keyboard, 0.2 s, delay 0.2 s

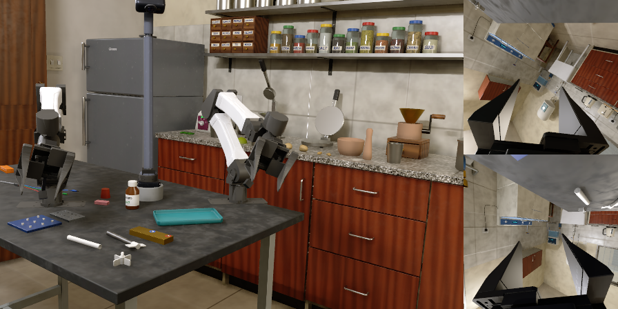R -468 301 1108, 27 37 -89, 89 25 37, 75. L 107 282 1245, -3 32 -95, 94 34 9, 75. Camera 412, 1 16 99, 100 -4 0

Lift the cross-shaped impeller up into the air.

R> d33 f1 s22 i6 e2 l2 x6
